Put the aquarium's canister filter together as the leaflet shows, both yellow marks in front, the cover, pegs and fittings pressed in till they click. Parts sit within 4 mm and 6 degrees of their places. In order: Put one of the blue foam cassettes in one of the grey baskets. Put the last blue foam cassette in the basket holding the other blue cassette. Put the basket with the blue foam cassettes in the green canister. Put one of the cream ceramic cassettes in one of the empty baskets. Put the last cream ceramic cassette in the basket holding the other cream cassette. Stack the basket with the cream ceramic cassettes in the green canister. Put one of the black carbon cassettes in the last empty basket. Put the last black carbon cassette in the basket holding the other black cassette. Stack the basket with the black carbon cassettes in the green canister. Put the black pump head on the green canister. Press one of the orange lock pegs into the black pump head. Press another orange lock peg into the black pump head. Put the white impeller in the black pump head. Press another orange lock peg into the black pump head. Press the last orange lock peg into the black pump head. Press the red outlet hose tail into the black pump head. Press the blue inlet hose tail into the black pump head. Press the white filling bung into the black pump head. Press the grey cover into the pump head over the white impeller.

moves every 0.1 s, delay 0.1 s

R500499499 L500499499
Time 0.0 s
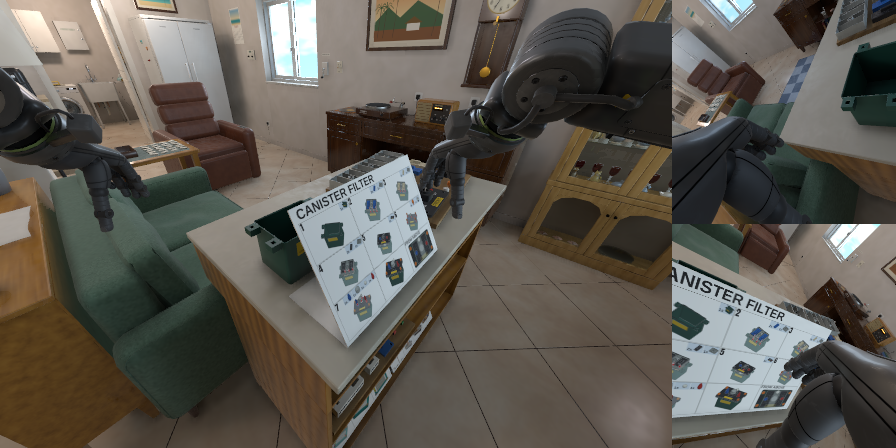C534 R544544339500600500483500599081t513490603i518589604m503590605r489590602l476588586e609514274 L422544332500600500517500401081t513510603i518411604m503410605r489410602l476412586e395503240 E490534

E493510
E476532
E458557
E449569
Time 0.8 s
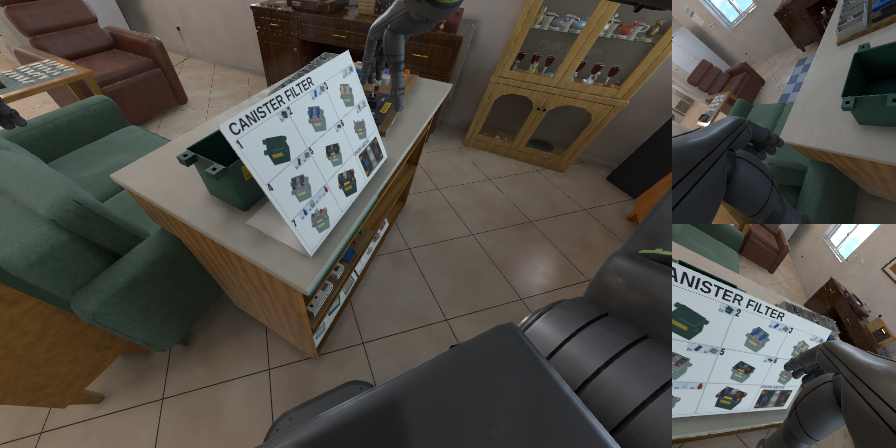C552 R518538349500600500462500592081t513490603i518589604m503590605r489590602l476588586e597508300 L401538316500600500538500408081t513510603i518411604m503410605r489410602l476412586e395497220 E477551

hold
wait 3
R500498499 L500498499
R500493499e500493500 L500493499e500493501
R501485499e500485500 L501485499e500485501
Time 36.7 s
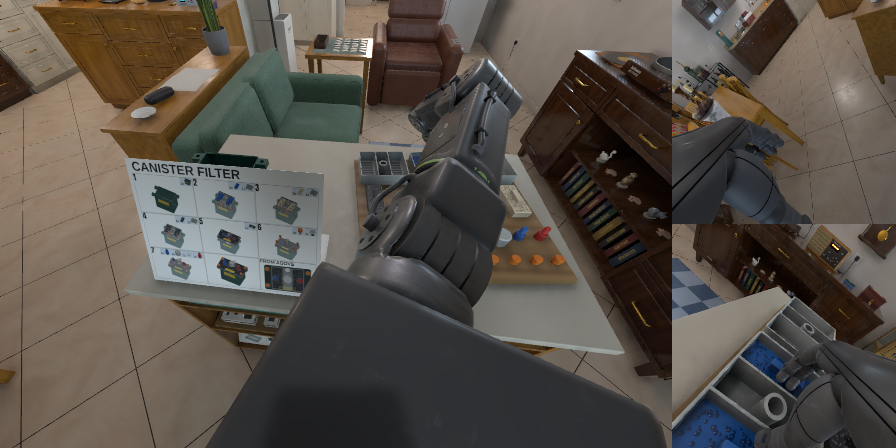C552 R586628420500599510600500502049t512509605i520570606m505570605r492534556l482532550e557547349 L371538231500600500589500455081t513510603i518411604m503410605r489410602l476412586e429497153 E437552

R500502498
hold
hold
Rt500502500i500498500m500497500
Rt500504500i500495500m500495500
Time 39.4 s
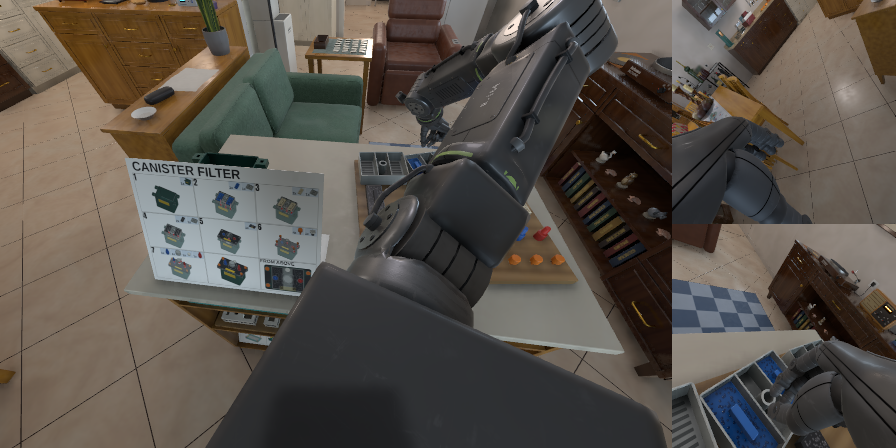C552 R570607416495600508587501549002t513534604i520549605m505547605r492534555l482533550e566523338 L371538231500600500589500455081t513510603i518411604m503410605r489410602l476412586e428497154 E437552

Rt500503500i500495500m500495500
Rt500502500i500495500m500496500
R502500499500501500500t500494500i500503500m500504500
R505503500500504500500t500489500i500509500m500511500
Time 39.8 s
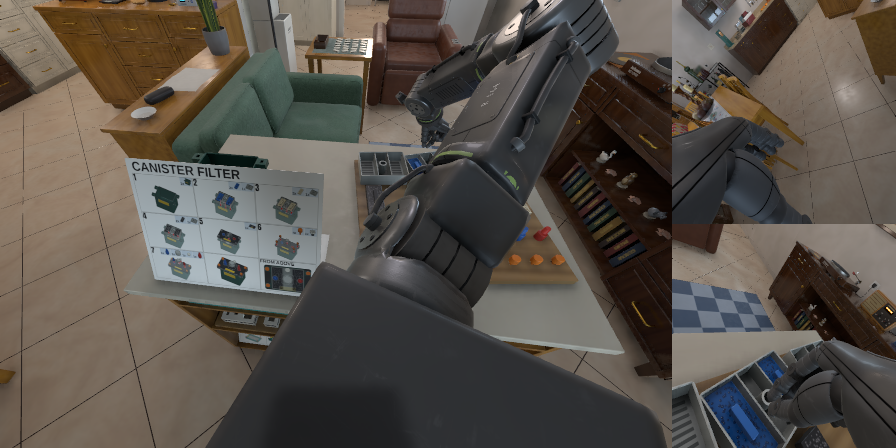C552 R570607416495600508587501549000t513535605i520545605m505544605r492534555l482533550e566522338 L371538231500600500589500455081t513510603i518411604m503410605r489410602l476412586e429497153 E437552

R511507502501507500500t500484500i500515500m500516500
R517512504501511500500t500482500i500518500m500518500
R521515505501514500500t500482500i500517500m500517500
R522516505501516500500
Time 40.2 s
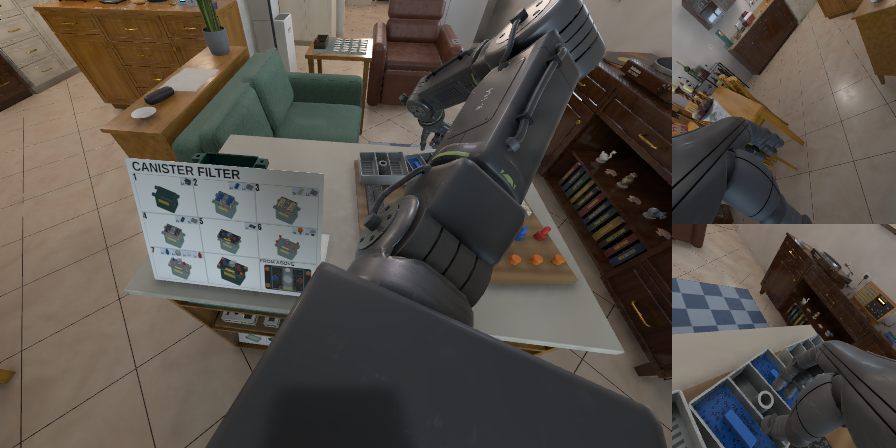C552 R575611417496600509592501539037t513515605i520564606m505564606r492534555l482533550e565527340 L371538231500600500589500455081t513510603i518411604m503410605r489410602l476412586e429497153 E437552

R521516505501516500500
R518513504501513499500
R514510503501510499500i500501500
hold
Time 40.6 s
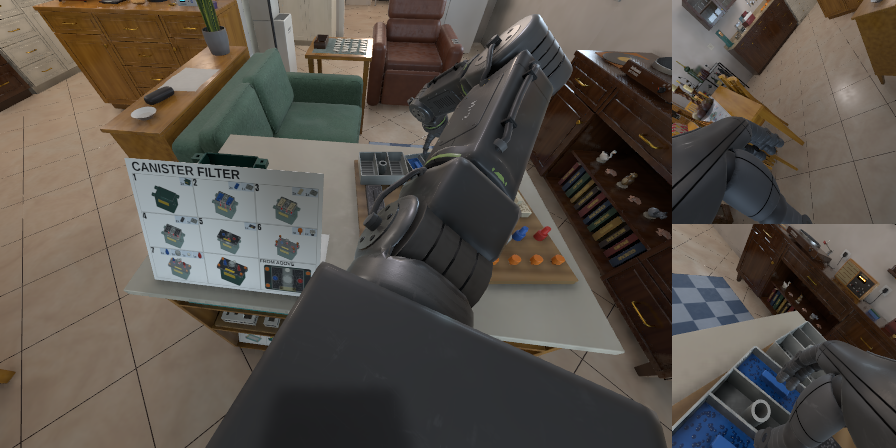C552 R581616419497599510597500523049t513508605i520570606m505570605r492534555l482533550e563533344 L371538231500600500589500455081t513510603i518411604m503410605r489410602l476412586e428497153 E437552

hold
hold
hold
hold
R501508499
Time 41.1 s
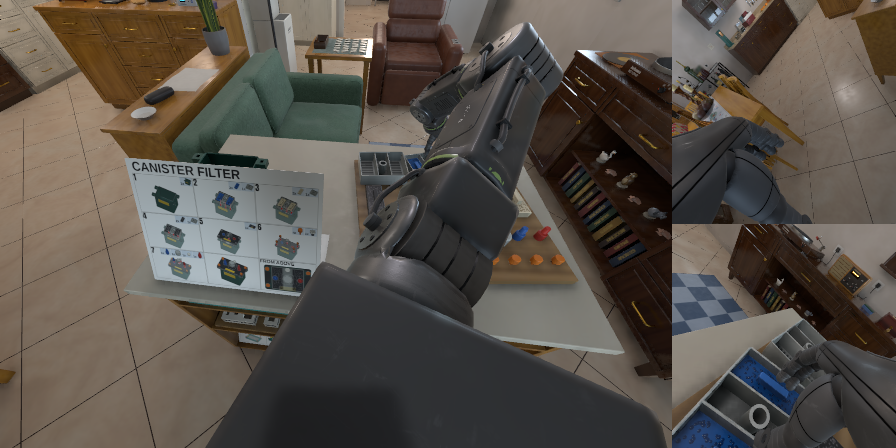C552 R582617419498599511598500521050t513508605i520570606m505570605r492534555l482533550e562534344 L371538231500600500589500455081t513510603i518411604m503410605r489410602l476412586e429497153 E437552

R502518499
R502526499500501501500
R501528499
R500524499
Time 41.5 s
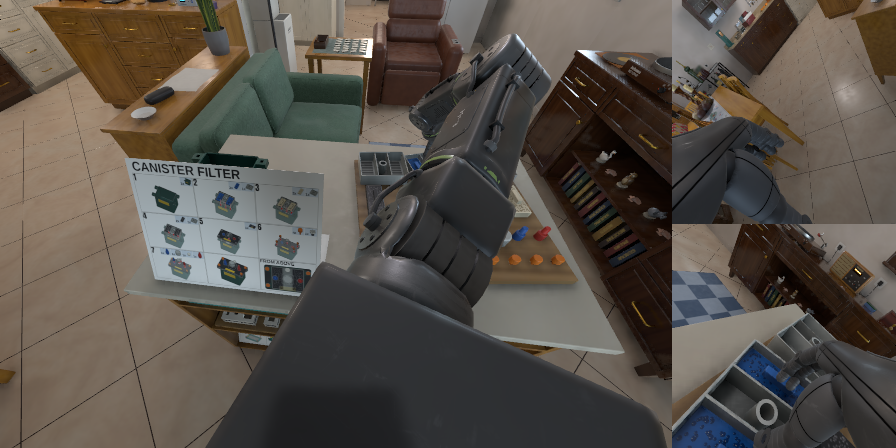C552 R583624419497599510598500521050t513508605i520570606m505570605r492534555l482533550e561539346 L371538231500600500589500455081t513510603i518411604m503410605r489410602l476412586e428497153 E437552

R500518498
R501510498
hold
R501501499
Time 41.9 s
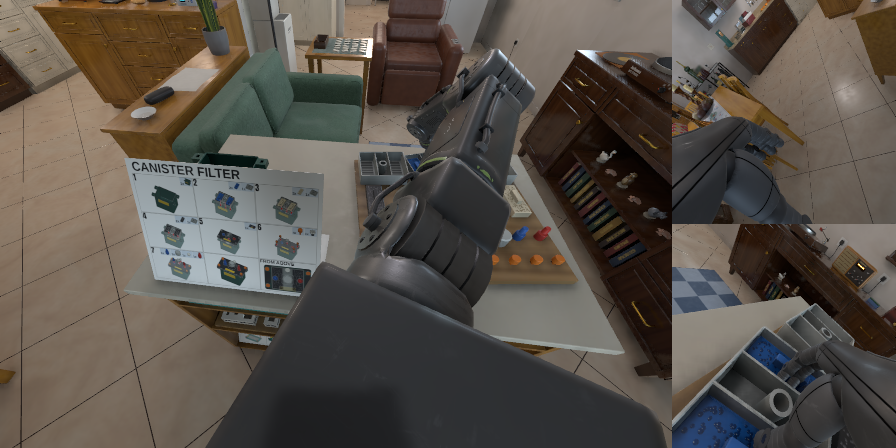C552 R583629419497599510598500520050t513508605i520570606m505570605r492534555l482533550e559542347 L371538231500600500589500455081t513510603i518411604m503410605r489410602l476412586e429497153 E437552

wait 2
Rt500502500i500498500m500497500
Rt500504500i500495500m500495500
Rt500504500m500495500
Rt500504500i500498500m500501500
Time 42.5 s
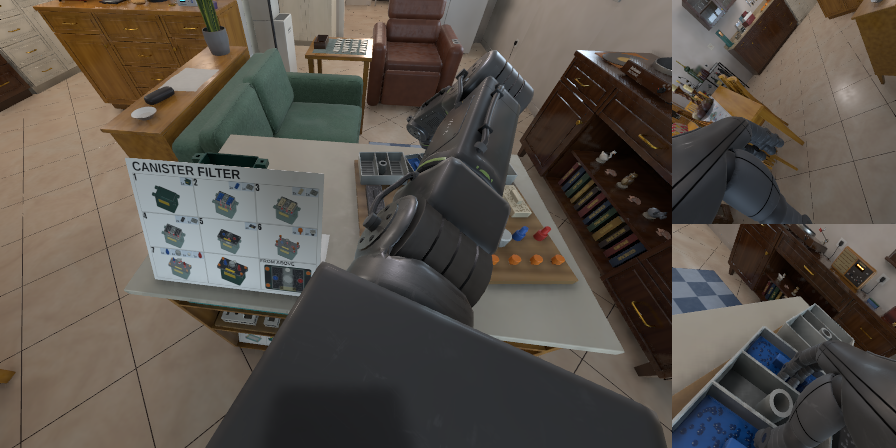C552 R583629419498599510598500520045t513510605i520568606m505568605r492534555l482533550e559542348 L371538231500600500589500455081t513510603i518411604m503410605r489410602l476412586e429497153 E437552

Rt500500499m500499500
Rt501515497i499492499m500492498r499500499l500500499
Rt502530492i498483497m499484496r500500498l501500498
Rt504540486i498478495m499479493r500500497
R500498499t504538486l501500498
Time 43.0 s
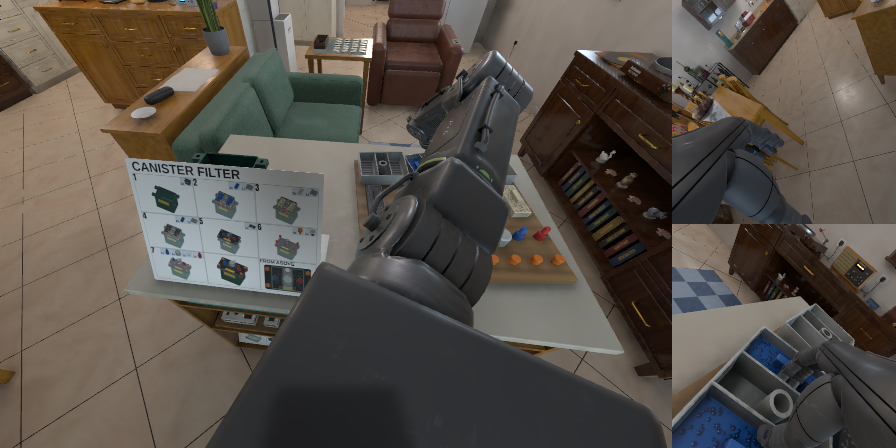C552 R583630419498599510598500520040t513514604i520566605m505566605r492534553l483533549e559543348 L371538231500600500589500455081t513510603i518411604m503410605r489410602l476412586e428497153 E437552

R500491498t504540485i498477494m499478493r500500498l501500498
R500481499500499500500t504539485r500500498l500500498
R501468499500497500500m500478493r500500498l500500498
R499460498500494500500
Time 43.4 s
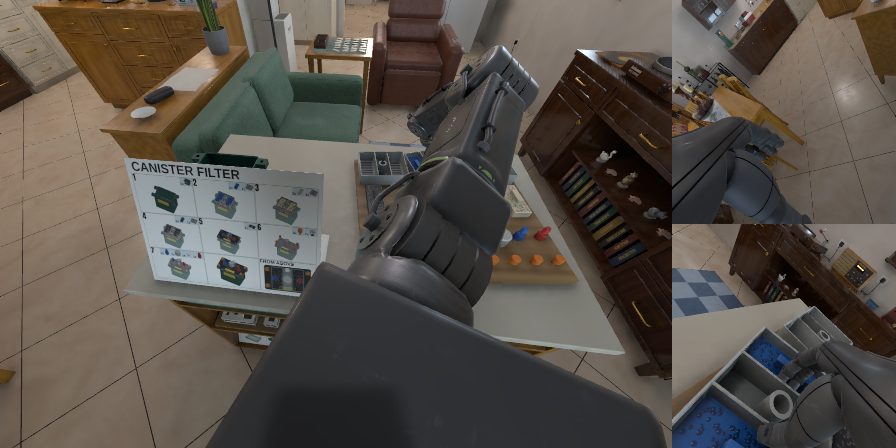C552 R583625419498599510598500522040t513513605i519565605m505565605r492533551l483533546e561539346 L371538230500600500589500455081t513510603i518411604m503410605r489410602l476412586e428497153 E437552

R495459496500488500500t504540484m500479493r500500498l500500498
R489464494500482500500
R482473492499478500500
R476479490499476501500
